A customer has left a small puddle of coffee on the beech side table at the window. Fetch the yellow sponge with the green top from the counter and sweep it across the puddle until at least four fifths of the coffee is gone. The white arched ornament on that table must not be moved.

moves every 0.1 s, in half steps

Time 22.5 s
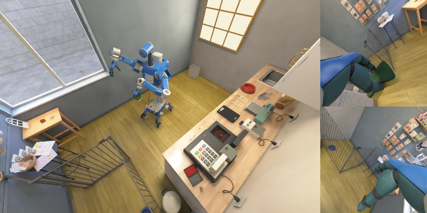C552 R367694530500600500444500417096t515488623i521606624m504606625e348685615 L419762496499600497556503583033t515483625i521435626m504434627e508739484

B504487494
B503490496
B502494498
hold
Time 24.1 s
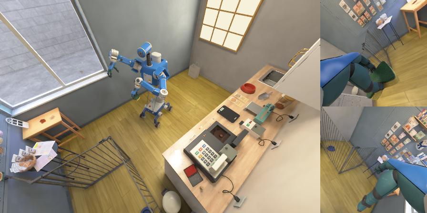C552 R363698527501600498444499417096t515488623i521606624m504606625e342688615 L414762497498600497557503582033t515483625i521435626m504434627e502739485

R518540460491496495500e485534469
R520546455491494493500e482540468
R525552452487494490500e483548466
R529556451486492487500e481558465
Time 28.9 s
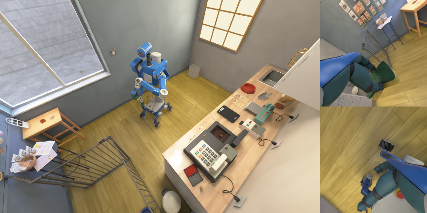C552 R414928576555533423474594521096t515488623i521606624m504606625e412818647 L414762497498600498557503582033t515483625i521435626m504434627e502740485

E502500
E515503
E541509
E573517
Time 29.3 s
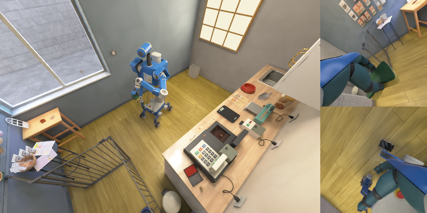C552 R414928576555533423474594521096t515488623i521606624m504606625e412818647 L414762497498600497557503582033t515483625i521435626m504434627e502740485

E605524
E631529
E647532
E651534
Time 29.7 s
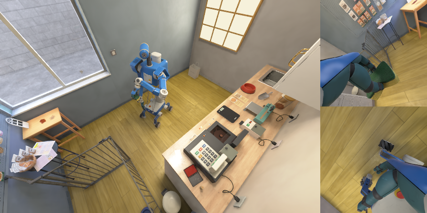C552 R414928576555533423474594521096t515488623i521606624m504606625e412818647 L414762497498600497557503582033t515483625i521435626m504434627e502740485

E646533
E630529
E604523
E569515
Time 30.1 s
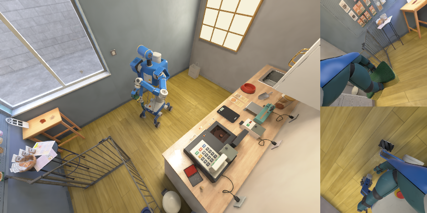C552 R414928576555533423474594521096t515488623i521606624m504606625e412818647 L414762497498600497557503582033t515483625i521435626m504434627e502739485

hold
hold
hold
hold
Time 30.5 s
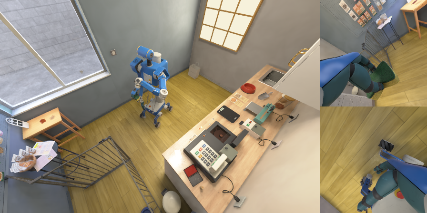C552 R414928576555533423474594521096t515488623i521606624m504606625e412818647 L414762497498600497557503582033t515483625i521435626m504434627e502739485

hold
hold
hold
B501500500
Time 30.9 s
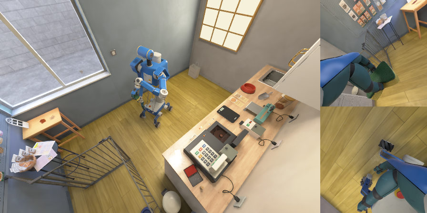C552 R414928576555533423474594521096t515488623i521606624m504606625e412818647 L414762497498600497557503582033t515483625i521435626m504434627e502739485

B504500499
B508499497
B512498495
B516498493
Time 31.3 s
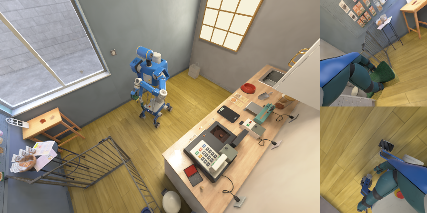C552 R412928575555533423474594522096t515488623i521606624m504606625e410818646 L411762495498600497558503582033t515483625i521435626m504434627e498740483

B521497492
B525497491
B529496489
B533496487
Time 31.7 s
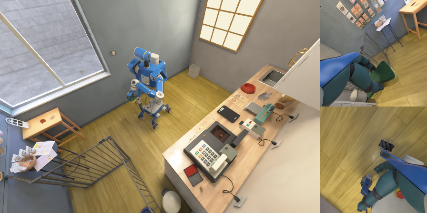C552 R403928568552533421474594522096t515488623i521606624m504606625e404818639 L401762489498600497560503580033t515483625i521435626m504434627e488740474

B536495486
B540494484
B544494483
B547494482
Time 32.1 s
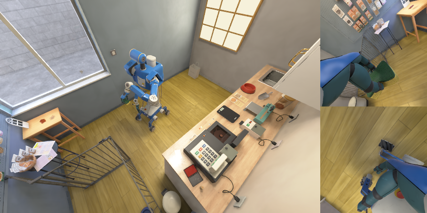C552 R389928559549533419475594523096t515488623i521606624m504606625e393818630 L383762480498600498564503577033t515483625i521435626m504434627e469740460

B550493481
B552492480
B557492478
B560491477
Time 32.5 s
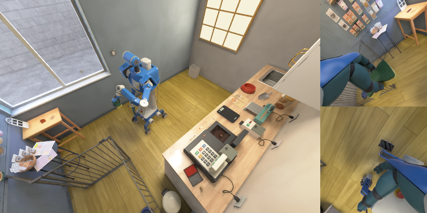C552 R370928547544533416477594525096t515488623i521606624m504606625e378818617 L359762468498600498568503573033t515483625i521435626m504434627e444740444

B561491476
B564491475
B566491474
B568490474
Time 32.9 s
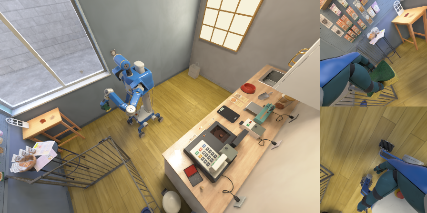C552 R346928533537533413479594527096t515488623i521606624m504606625e359818603 L329762456498600498574503568033t515483625i521435626m504434627e411739425

B568489474
B571489472
B574489471
B574489471
